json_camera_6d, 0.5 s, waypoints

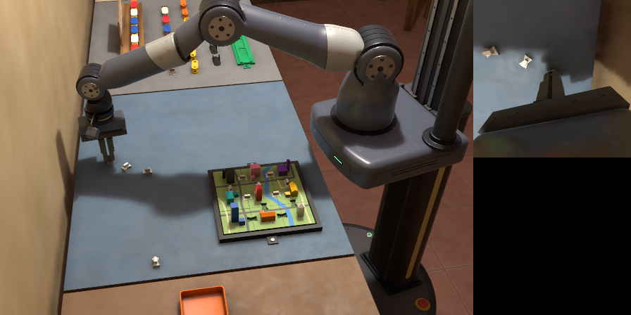R -332 -5 1400, 1 77 64, -96 19 -21, 5. Base. Camera 1768, -1 -76 -64
{"arm": {"position": [-0.332, -0.005, 1.400], "rotation": [0.285, 0.613, -0.737, -0.958, 0.188, -0.215], "gripper": 0.005}, "base": [0.000, 0.000, 0.000]}

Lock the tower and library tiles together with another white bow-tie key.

{"arm": {"position": [-0.298, -0.014, 1.367], "rotation": [0.273, 0.615, -0.740, -0.962, 0.181, -0.204], "gripper": 0.000}, "base": [0.000, 0.000, 0.000]}
